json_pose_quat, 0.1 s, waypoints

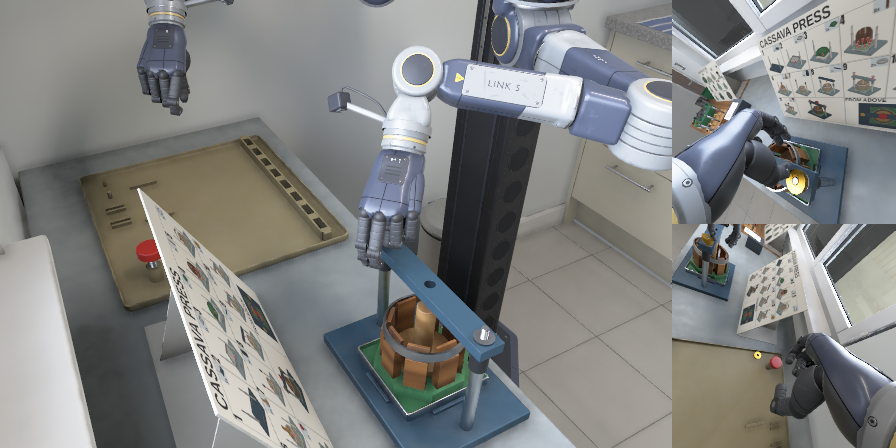R 573 -99 275, 0 0 -100, 52 85 0, 20, tips 16 23 106, 17 71 108, 6 43 74, -10 41 66, -21 39 60. L 462 334 209, 0 1 -100, -79 -62 0, 30, tips 6 -26 123, 24 -72 125, 7 -72 125, -10 -40 66, -22 -39 59. Base. Camera 860 855 725, -43 -68 -59, -84 54 -1
{"right": {"position": [0.573, -0.099, 0.275], "rotation": [0.001, 0.272, 0.962, 0.000], "gripper": 0.020, "thumb": [0.016, 0.023, 0.106], "index": [0.017, 0.071, 0.108], "middle": [0.006, 0.043, 0.074], "ring": [-0.010, 0.041, 0.066], "little": [-0.021, 0.039, 0.060]}, "left": {"position": [0.462, 0.334, 0.209], "rotation": [0.003, -0.899, 0.437, 0.003], "gripper": 0.030, "thumb": [0.006, -0.026, 0.123], "index": [0.024, -0.072, 0.125], "middle": [0.007, -0.072, 0.125], "ring": [-0.010, -0.040, 0.066], "little": [-0.022, -0.039, 0.059]}, "base": [0.000, 0.000, 0.000]}

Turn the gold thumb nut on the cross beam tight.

{"right": {"position": [0.574, -0.101, 0.274], "rotation": [0.000, 0.272, 0.962, 0.001], "thumb": [0.016, 0.023, 0.107], "ring": [-0.010, 0.041, 0.065], "little": [-0.022, 0.039, 0.059]}, "left": {"position": [0.444, 0.303, 0.209], "rotation": [0.003, -0.897, 0.441, 0.001], "gripper": 0.036, "thumb": [0.017, -0.020, 0.125], "index": [0.024, -0.070, 0.125], "middle": [0.007, -0.070, 0.125], "little": [-0.021, -0.039, 0.058]}, "base": [0.000, 0.000, -0.001]}
